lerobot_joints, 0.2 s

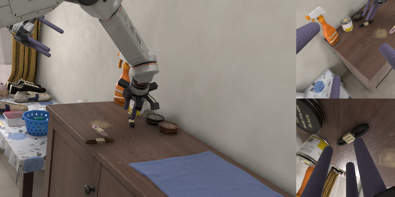R joints 116 -14 7 66 54 -39 18, 774 51 856, 24 47 -85, -39 -75 -53, 44. L joints 47 109 120 130 -34 -13 124, 556 355 1040, 76 -51 -40, -59 -80 -10, 116. Torso joints 714. Camera 6 -1045 1304, 58 77 -28, 81 -56 15
{"right_j1.pos": 115.5, "right_j2.pos": -13.7, "right_j3.pos": 6.8, "right_j4.pos": 65.9, "right_j5.pos": 54.2, "right_j6.pos": -39.2, "right_j7.pos": 18.5, "right_grip.pos": 38, "left_j1.pos": 47.1, "left_j2.pos": 109.2, "left_j3.pos": 120.5, "left_j4.pos": 130.2, "left_j5.pos": -34.0, "left_j6.pos": -13.0, "left_j7.pos": 124.1, "left_grip.pos": 100, "t1.pos": 713.6}

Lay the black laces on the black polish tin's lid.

{"right_j1.pos": 111.7, "right_j2.pos": -14.9, "right_j3.pos": 6.0, "right_j4.pos": 61.4, "right_j5.pos": 53.6, "right_j6.pos": -39.3, "right_j7.pos": 20.0, "right_grip.pos": 38, "left_j1.pos": 47.2, "left_j2.pos": 109.2, "left_j3.pos": 120.4, "left_j4.pos": 130.2, "left_j5.pos": -33.9, "left_j6.pos": -13.0, "left_j7.pos": 124.0, "left_grip.pos": 100, "t1.pos": 713.7}
